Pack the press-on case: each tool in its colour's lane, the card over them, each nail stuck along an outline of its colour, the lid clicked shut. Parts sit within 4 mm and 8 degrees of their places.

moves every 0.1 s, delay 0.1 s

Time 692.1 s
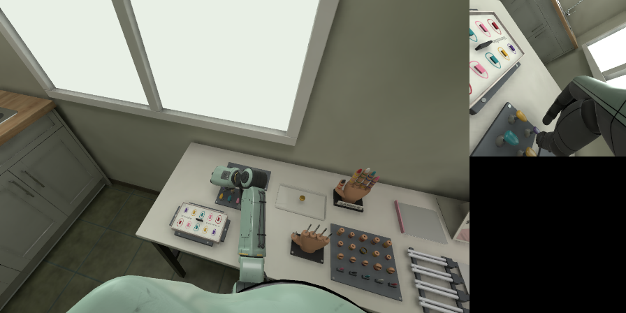C548 R488698386505592539407490536006t520538649i521573650m508553590r487548580e510665274 E541549

R500509500
R500508500
R500507500
R500504500
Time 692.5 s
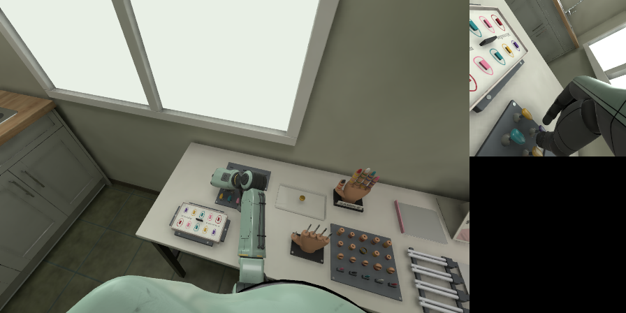C548 R488702386505592539407490536005t520538649i521573650m508553590r487548580e509666273 E541549

R500502500
hold
hold
Rt500502500i500499500
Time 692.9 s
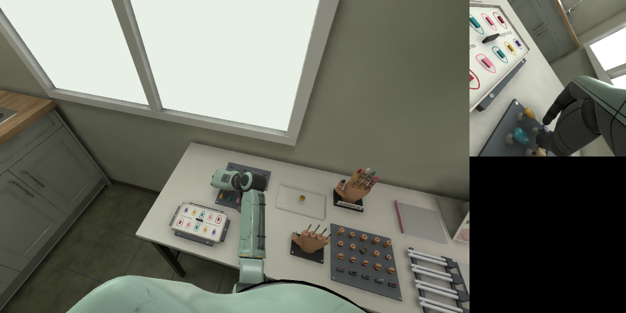C548 R488703386505592539407490536005t520538649i521573650m508553590r487548580e509666273 E541549

Rt500505500i500496500
Rt500505500
Rt500505500i500496500
Rt500505500i501496500
Rt500502499i500498499m500500499r500500499
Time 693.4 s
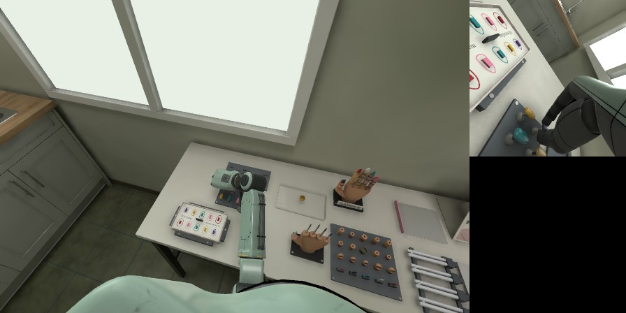C548 R488703386505592539407490536000t520543649i521570650m508553590r487548580e509666273 E541549

Rm500500497r500501498
Rm500500496r500500497
Rt500502499r500500497
Ri500498500m500499498
hold
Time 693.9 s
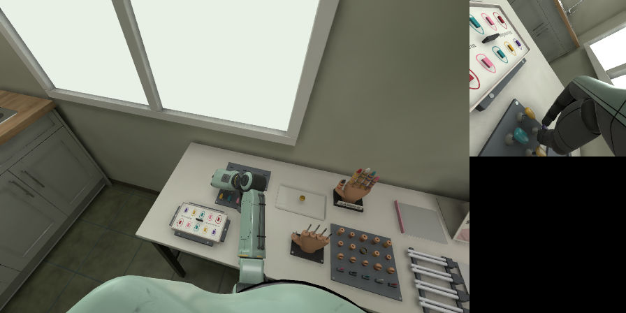C548 R488703386505592539407490536000t520543648i521570650m508553586r487548577e509666273 E541549

Rm500500499
Rt500501500i500499499m500501500
Rt500499500i500500499m500501501
Ri500501499
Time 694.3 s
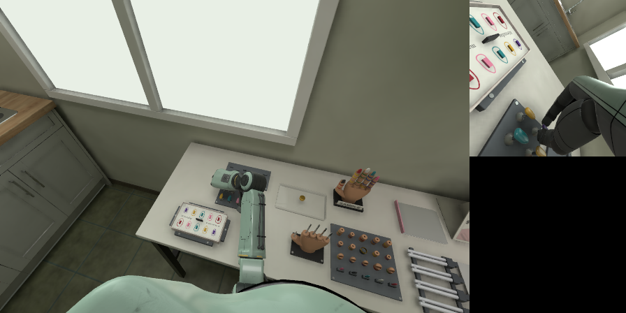C548 R488703386505592539407490536000t519543648i521570650m508553586r487548576e509666273 E541549

Rt500498500i500502500
hold
hold
Rt500499500m500499501r500500502
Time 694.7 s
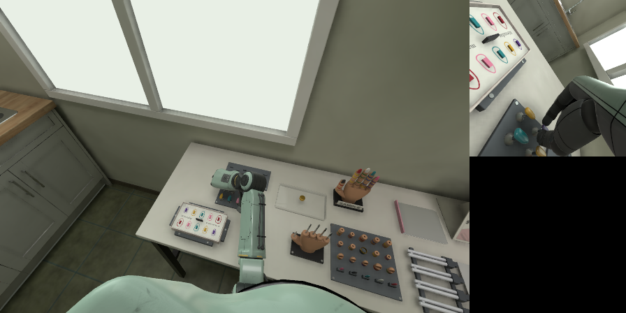C548 R488703386505592539407490536002t519541648i522571650m508553587r487548576e509666273 E541549

Rt500499500m500499502
R500499500i499501500r500500503
Rt500502500i499500500m500500502
Rt500505500i500497500
hold
Rt500504500
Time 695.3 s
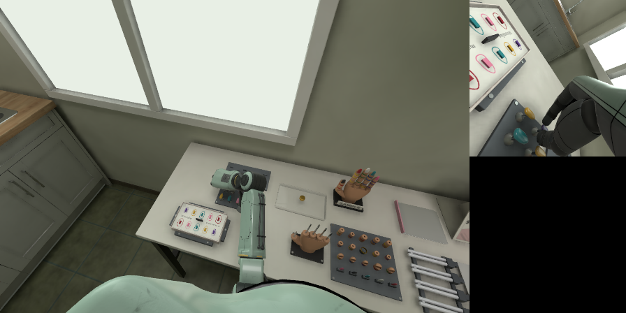C548 R488703386505592539407490536000t519543649i521571650m508553589r487548579e509666273 E541549

Rt500501500i500499500
Rm500500498r500500498
Rt501502499i501497499m500500497r500500497
Rt501503499m500500496
Rr500501498
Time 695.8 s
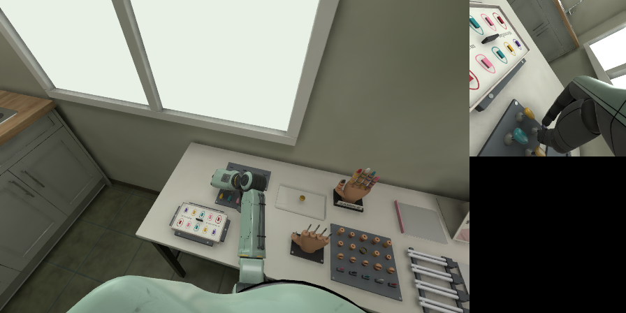C548 R488703386505592539407490536000t519543649i521570650m508553588r487548578e509666273 E541549

Ri500498500
hold
Rr500500499
hold
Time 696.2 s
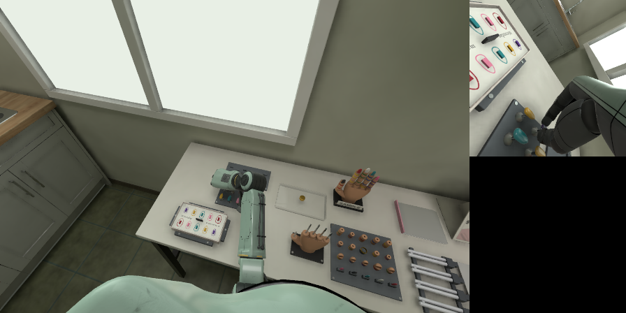C548 R488703386505592539407490536000t519544649i522570650m508553585r487549576e509666273 E541549

R500499500
R500498500
R500497500
R500496500
R500494500
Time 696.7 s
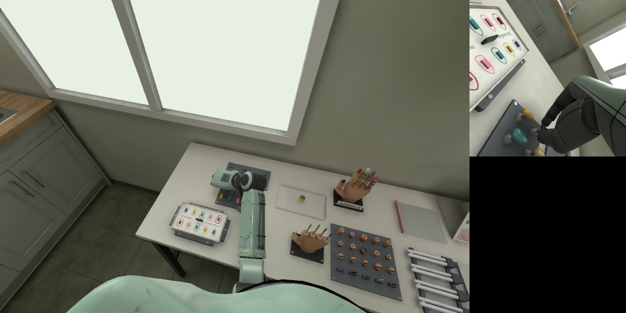C548 R488702386505592539407490536000t520544648i522570650m508553585r487549575e509666273 E541549

R499492499498500500500
R495490497496500501500
R485491492493500502500
R476493486490500503500
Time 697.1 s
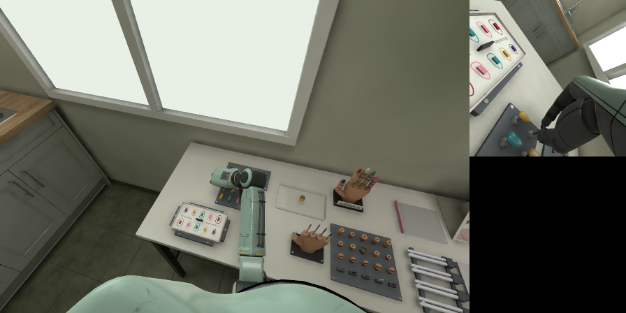C548 R487699386505593537407491536000t520544648i522570650m508553585r487549575e509665274 E541549

R469496480489499503500
R464498477488499503500
R462499476488500503500
R462499477489500504500
